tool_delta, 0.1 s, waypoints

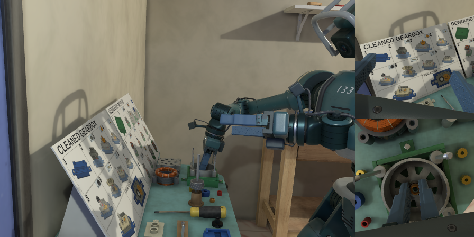R 106 401 1121, -26 97 1, 5 0 100, 14. L 128 155 716, -93 7 37, 37 38 85, 110. Base. Camera 453, 1 20 98, 100 -4 0

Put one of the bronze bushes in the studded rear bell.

R500500499500500500508 B500500500
